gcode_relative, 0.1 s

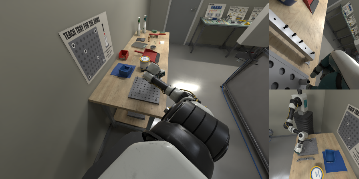R 339 -637 958, -30 -17 -94, 39 -92 4, 6, tips 15 31 125, 16 62 126, 7 44 71, -10 40 63, -22 40 57. Base. Head -43 50. Camera 47 -58 1542, 47 -43 -77, -68 -74 0

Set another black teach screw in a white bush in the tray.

G91 G1 X5.6 Y-5.9 Z5.7 A0.0 B0.0 C0.8 S5.7
M100 (middle) 0.0 0.0 1.7
